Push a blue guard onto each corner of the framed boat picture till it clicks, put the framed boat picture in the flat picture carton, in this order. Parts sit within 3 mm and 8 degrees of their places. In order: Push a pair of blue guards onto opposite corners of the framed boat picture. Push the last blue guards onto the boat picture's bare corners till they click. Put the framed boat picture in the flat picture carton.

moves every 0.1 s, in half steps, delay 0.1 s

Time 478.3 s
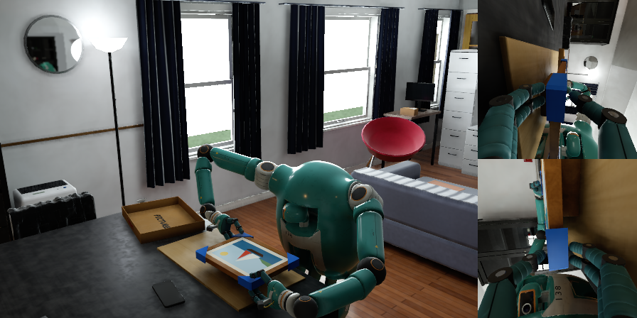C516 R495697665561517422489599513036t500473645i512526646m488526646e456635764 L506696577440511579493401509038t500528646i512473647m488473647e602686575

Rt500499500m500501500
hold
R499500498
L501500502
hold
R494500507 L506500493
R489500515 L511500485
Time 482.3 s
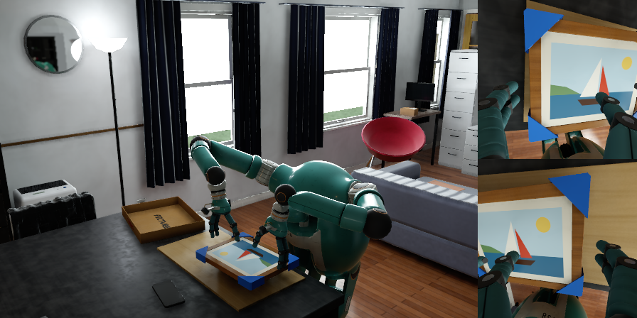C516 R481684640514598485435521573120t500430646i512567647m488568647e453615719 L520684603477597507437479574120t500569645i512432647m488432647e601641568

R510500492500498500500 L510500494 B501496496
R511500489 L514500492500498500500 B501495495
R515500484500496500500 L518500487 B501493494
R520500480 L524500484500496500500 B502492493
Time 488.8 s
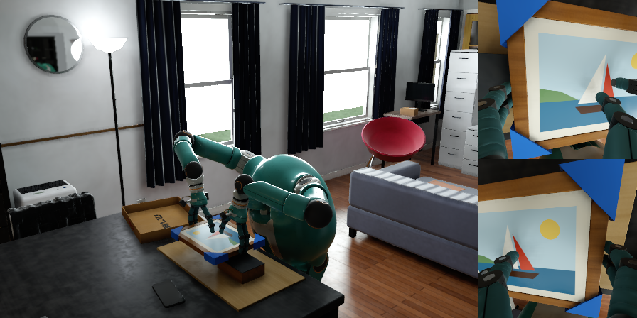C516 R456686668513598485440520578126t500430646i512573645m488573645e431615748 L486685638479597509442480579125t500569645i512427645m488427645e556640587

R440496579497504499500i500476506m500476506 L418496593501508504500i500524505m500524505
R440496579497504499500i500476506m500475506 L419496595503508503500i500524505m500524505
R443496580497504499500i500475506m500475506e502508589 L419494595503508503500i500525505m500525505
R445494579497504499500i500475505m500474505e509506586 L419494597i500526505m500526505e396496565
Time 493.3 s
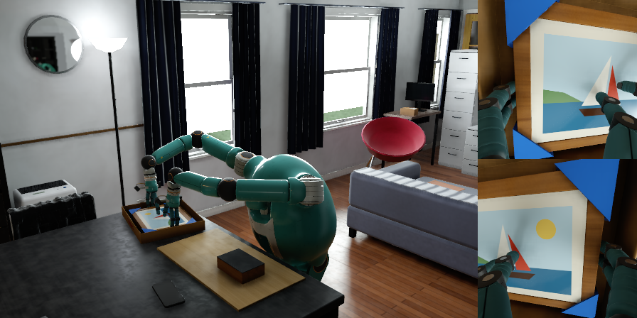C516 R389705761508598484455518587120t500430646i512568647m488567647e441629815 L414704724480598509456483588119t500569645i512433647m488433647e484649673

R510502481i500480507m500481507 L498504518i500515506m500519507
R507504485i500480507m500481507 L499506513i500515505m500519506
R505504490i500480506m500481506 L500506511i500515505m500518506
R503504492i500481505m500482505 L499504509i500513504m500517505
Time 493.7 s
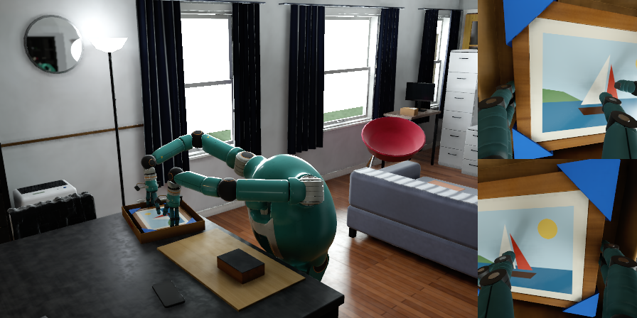C516 R389704760508598484455518587126t500424646i512570649m488570649e441629815 L414704724480597510457482588126t500575645i512431649m488431649e484648672

R502504495i500483504m500483504 L500504506i500512504m500515504
R502504495i500485504m500486504 L501502504i500510503m500514503
R501500497i500487503m500488503 L501500504i500508502m500512503
R501494497i500490503m500491502 L500494504i500506501m500509502
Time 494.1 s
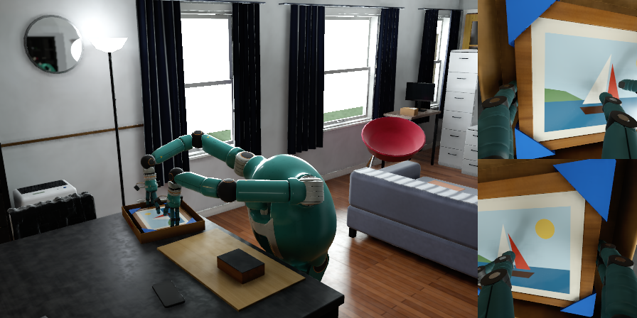C516 R389704761509598483455519587124t500424646i512566650m488566650e441629815 L415704723480597511457481588124t500575645i512434650m488434650e484649670

R501488497i500492502m500493501 L500486504i500504500m500507501
R502472495i500495501m500496500 L500472504i500502500m500505501
R502456495i500497500m500498500 L499456503i500501500m500504501
R503444497i500499499m500500499 L502444499i500499500m500503500
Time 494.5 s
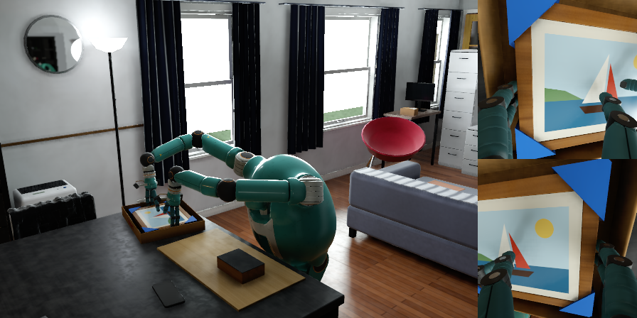C516 R388701762510598482455521587123t500424646i512565650m488565650e442629816 L415700724479597512457480588125t500575645i512433649m488433649e484647668

R501438502i500500499m500501499 L502436495i500499500m500502500
R496432512i500505498m500505498 L506432487i500495498m500496498
R492430518i500509497m500508497 L508430482i500494498m500491497
R491434521i500508498m500508498 L509432477i500495498m500492497
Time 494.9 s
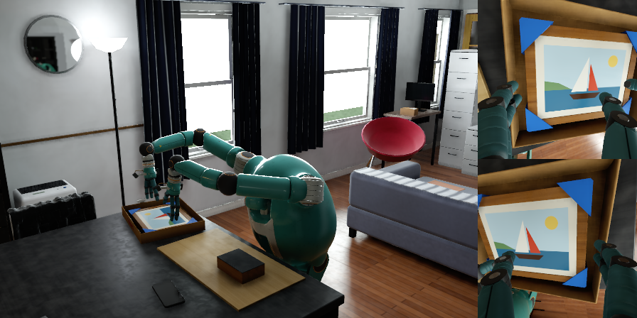C516 R388687763510598481454521586125t500424646i512567649m488567649e443627817 L416686722479597513457479588126t500575645i512430648m488433649e485640667

R491444521i500506498 L509442479m500494498
R491458516 L507460485
R495476508 L505476490
R497490503 L502490495
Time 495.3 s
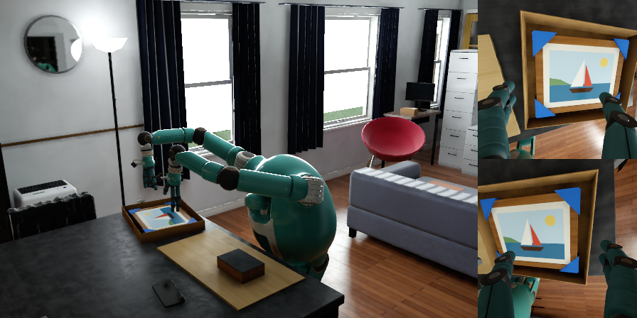C516 R386676767510598481455522586126t500424646i512574647m488574647e444626817 L417675718479597513457479588126t500575645i512427647m488426646e486634663

hold
R500500500
hold
hold
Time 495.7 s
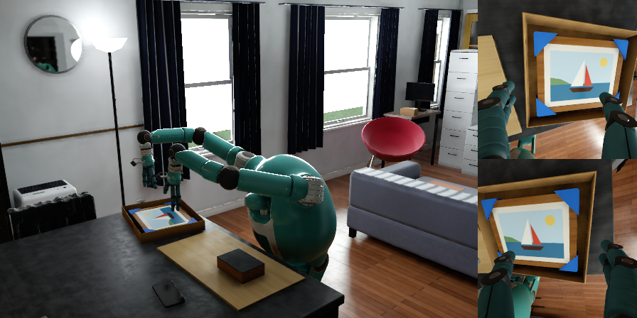C516 R386675767510598481454521586126t500424646i512574646m488574647e444625816 L418674718479597513457479588126t500575645i512427647m488426646e486633663

L500500500
hold
hold
hold
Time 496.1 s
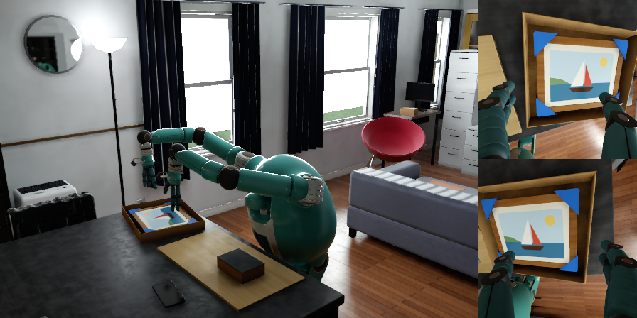C516 R386675767510598481454521586126t500424646i512574646m488574647e444625816 L418674718479597513457479588126t500575645i512427647m488426646e486633663

done
